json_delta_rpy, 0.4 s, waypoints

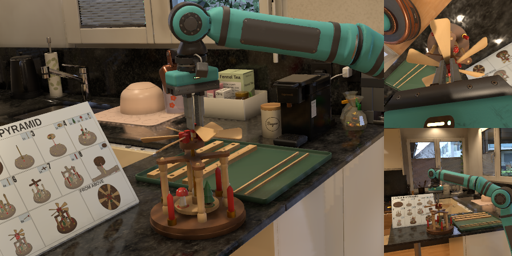R 646 341 1157, 2 -1 -100, 61 80 0, 11. Camera 111 1480 1469, 42 -87 -25, -91 -41 -8

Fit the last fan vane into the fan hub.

{"arm": {"position": {"x": -1.0, "y": -2.6, "z": 0.0}, "rotation": {"roll": 0.1, "pitch": 0.0, "yaw": 0.4}, "grip": 0.08}}
